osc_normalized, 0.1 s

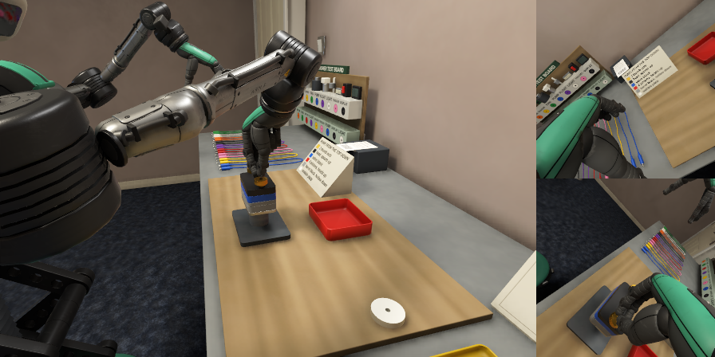R 565 -16 961, 1 -1 -100, -23 97 -1, 0, tips 16 42 122, 23 53 124, 6 53 123, -10 43 56, -22 42 51. L 489 325 1068, 0 0 -100, -100 0 0, 96, tips 15 12 123, 21 -106 124, 4 -106 125, -12 -107 122, -28 -104 102. Camera 472 -537 1165, 19 90 -39, 98 -22 -3

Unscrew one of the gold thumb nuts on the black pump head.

[0.001, 0.003, -0.002, 0.002, 0.001, -0.311, 0.85, 0.000, 0.000, 0.000, 0.000, 0.000, 0.000, 0.000, 0.000, 0.000, 0.000, 0.000, 0.000, 0.000, 0.000, 0.000, 0.001, -0.001, 0.000, 0.000, 0.000, -0.001, -1.00, 0.000, 0.000, 0.000, 0.000, 0.000, 0.000, 0.000, 0.000, 0.000, 0.000, 0.000, 0.000, 0.000, 0.000, 0.000]
